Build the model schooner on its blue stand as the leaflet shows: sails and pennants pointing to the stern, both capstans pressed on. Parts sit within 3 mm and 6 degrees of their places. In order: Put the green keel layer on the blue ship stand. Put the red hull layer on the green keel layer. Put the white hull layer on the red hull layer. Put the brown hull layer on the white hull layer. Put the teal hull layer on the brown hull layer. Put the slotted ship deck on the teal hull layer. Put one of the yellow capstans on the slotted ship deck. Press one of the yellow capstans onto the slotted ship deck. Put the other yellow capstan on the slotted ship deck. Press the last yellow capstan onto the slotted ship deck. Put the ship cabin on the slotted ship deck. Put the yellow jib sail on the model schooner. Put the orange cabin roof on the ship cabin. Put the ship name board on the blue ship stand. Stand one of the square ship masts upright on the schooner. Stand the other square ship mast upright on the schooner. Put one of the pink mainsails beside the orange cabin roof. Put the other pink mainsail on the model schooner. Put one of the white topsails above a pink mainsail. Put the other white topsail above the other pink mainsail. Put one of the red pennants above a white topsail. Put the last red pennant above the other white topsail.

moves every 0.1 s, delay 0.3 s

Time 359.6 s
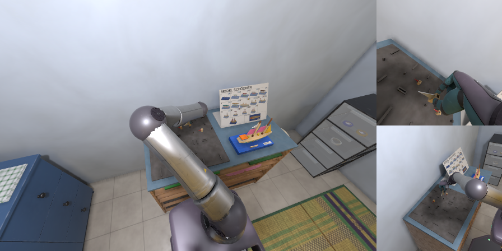C548 R509658403499600505474495596001t515534624i517557625m507545563r490543556l478542551e478564310 E484547

R572480493e536500529
R573480493e538502529
R572480493e539504529
R573480493e541505528
R572479493e543507528
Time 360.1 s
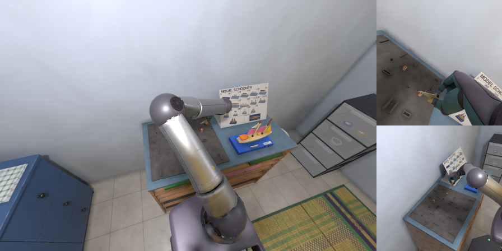C548 R537650401500600505473495596001t516534624i517557625m507545563r490543556l478542551e491561319 E484547

R573480493e545508527
R572480493e546509525
R572481493e548511524
R572480493e550512522
R572480492e552514520
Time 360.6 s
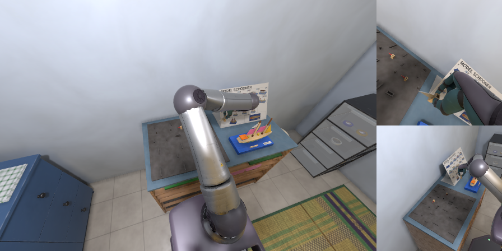C548 R565642399500600505473495596001t516534624i517557625m507545563r490543556l478542551e508561328 E484547

R572480492501500499500e554515517
R571481492e556517514
R571480492e558518511
R571481493e561520509
R571480493e564522506
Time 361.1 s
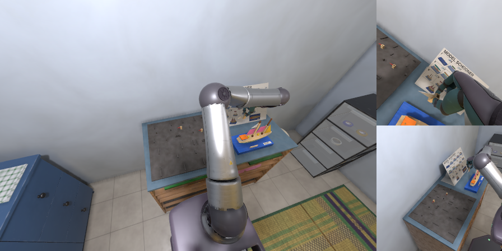C548 R593634397500600505473495596001t516534624i517557625m507545563r490543556l478542551e528564334 E484547

R566486493
R558495493500499500500
R542506494
R525513496
R511514497
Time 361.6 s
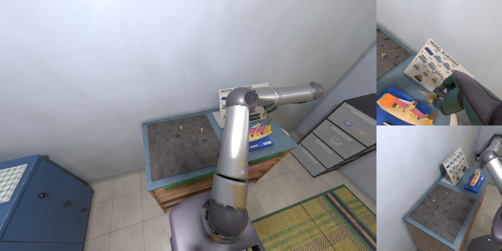C548 R621626395500600505473495596001t516534624i517557625m507545563r490543556l478542551e552570334 E484547

R502510498
R500505498
hold
hold
Rt503516494i502485494
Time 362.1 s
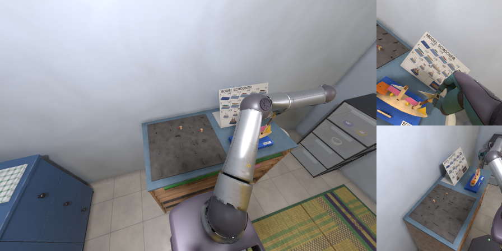C548 R629630394500600505472495596001t516534624i517557625m507545563r490543556l478542551e559574334 E484547

hold
hold
hold
hold
hold
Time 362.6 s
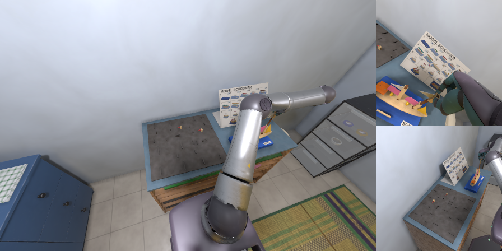C548 R629631395500600505472495596001t516535624i517557625m507545563r490543556l478542551e559574334 E484547

hold
R498501498501501499500
R497502498501501498500
R497504498
R498505498
R499506498
R500506498
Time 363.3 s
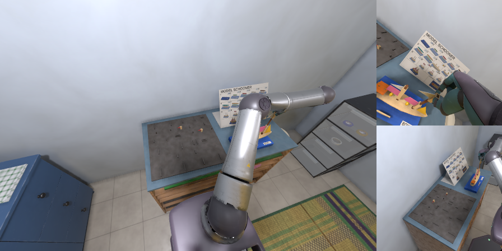C548 R629631394501600506473495596001t517535624i517557625m507545563r490543556l478542551e557573334 E484547

hold
R499502498
hold
hold
hold
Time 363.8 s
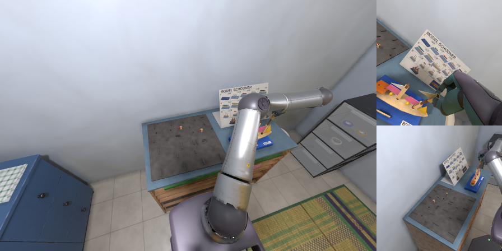C548 R629633394502600506473495596001t517535624i517557625m507545563r490543556l478542551e557573335 E484547

hold
R499508498
R500516498e499514508
R500526499
R500531499
R500532499
R500529498
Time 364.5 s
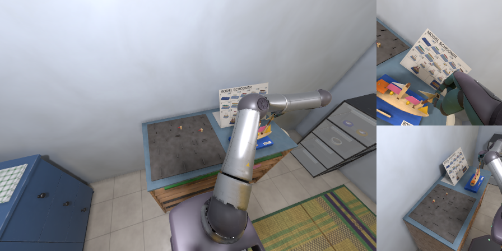C548 R629636394502600506473495596001t517535624i517557625m507545563r490543556l478542551e557575336 E484547

R500522498
R499515498
R499509498500500500500
hold
hold
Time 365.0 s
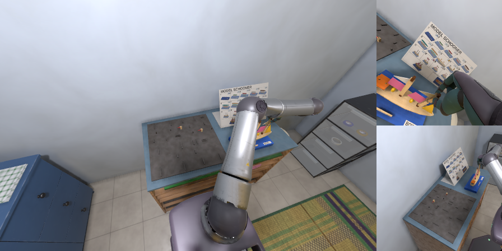C548 R629646394502600506473495596001t517535624i517557625m507545563r490543556l478542551e558578337 E484547

hold
R499500498t501512496i501488495
R499499498t500504499i500496499
R499498499t500499500i500501500
R499495499t500497500i500503500
R499486499t500495500i500504500
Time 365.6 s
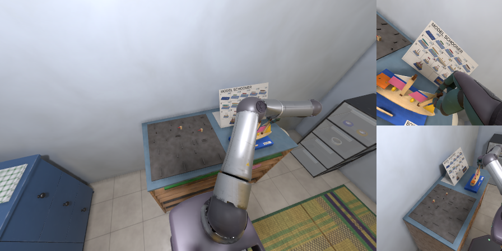C548 R629648394502600506473495596001t516534624i516557625m507545563r490543556l478542551e558579338 E484547

R497476498t500493500i500508499m500500502r500498504l500498504e496497501
R486470501t499496500i499507500m500499507r500499503l500499503e485492502
R470471504i499504500m500499505r500498507l501498505e471488504
R452482508500500501500m500500506r500500504
R439496510499501501500m500500502r500500504l500500502
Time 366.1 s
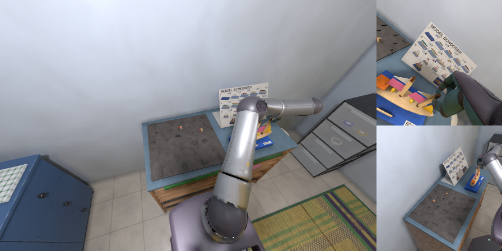C548 R629643395502600506473495596011t516528624i516564625m507544564r490542558l478541553e557577337 E484547

R432507511m500500502r500500502l500500502e442489505
R429513512m500500502r500500502e440493504
R429516512e441496502
R429518512500501501500m500500502r500500502l500500502e444498500
R430520511m499500502r500499501e446501498
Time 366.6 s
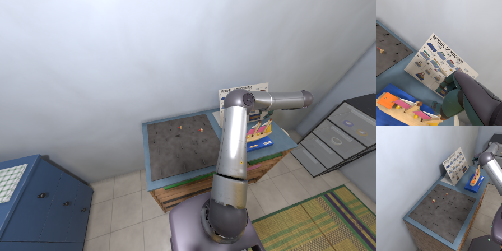C548 R609639399501600505474495596013t515527624i516567625m507544571r490541564l478540557e537570337 E484547

R430522511r500499501l501500501e448503497
R431524511m500500501l501500501e450505496
R431525512500501501500e453507495
R432527512e455510495
R432528511e457512495
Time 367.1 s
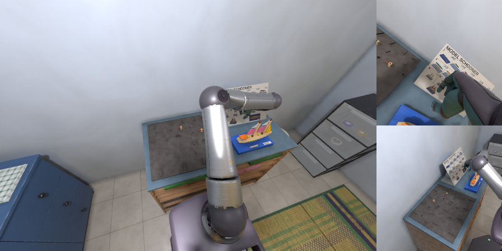C548 R582646404500600505474495597013t515527624i516567625m506543574r490540566l479539559e517567335 E484547

R433529511e459515495
R434531511500501500500e461517495
R435532511e463520496
R436534511499501501500e465522497
R439538511e468526500
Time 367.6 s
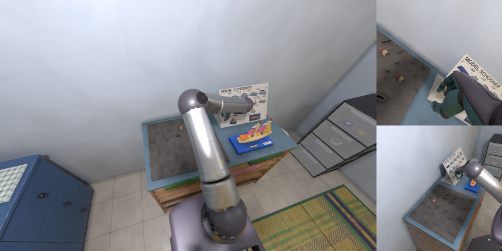C548 R555657409499600505475495597013t515527624i516567625m507543574r490540566l479539560e500569331 E484547

R445543509e473531504
R460547506e480534508
R475548503
R489541501
R496530499501501500500
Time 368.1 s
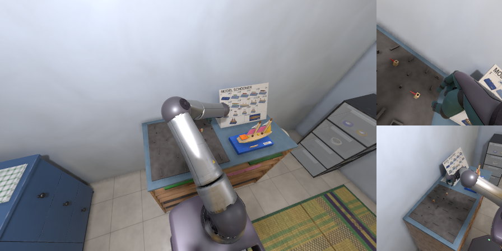C548 R531671414499600504476496597013t515527624i516567625m507543574r490540566l479539560e488576329 E484547

R500519499
R501512498
hold
R501505499
hold
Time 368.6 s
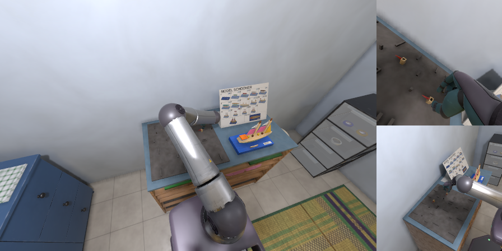C548 R526684414499600504477495597013t515527624i516567625m507543574r490540566l479539560e487583332 E484547

hold
hold
hold
hold
hold
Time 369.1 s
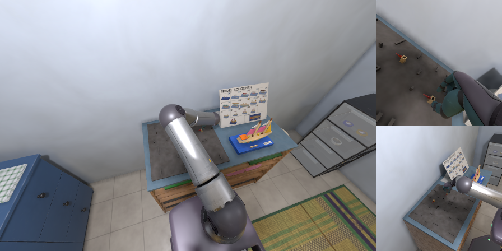C548 R526686414499600505477495597013t515527624i516567625m507543574r490540566l479539560e487584332 E484547

R501500498
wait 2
R502507499500498500500
R502514499499497500500
R502520499
R502521499500498500500
R502518498
R501513498
hold
R500504499
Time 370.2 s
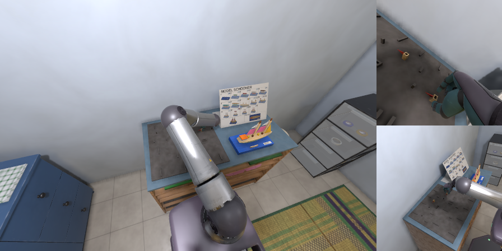C548 R527691415499600504475496597013t515527624i516567625m507543574r490540566l479539560e488588335 E484547

hold
hold
hold
Rt500503501i500495500
R500500499
